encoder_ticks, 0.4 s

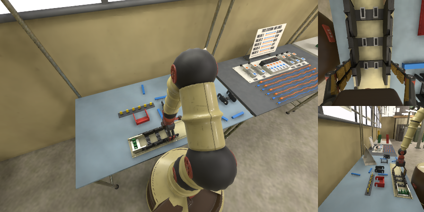R joints 25 -4 51 119 -1 14 -100, 318 -137 857, 0 -1 -100, 97 -24 0, 109. Torso joints 249. Base. Camera 34 147 1732, 48 -35 -81, -59 -81 0
2336,1999,2629,3404,2035,2204,908,109,249,0,0,2048

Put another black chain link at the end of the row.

2336,1999,2630,3404,2032,2203,910,122,249,0,0,2048
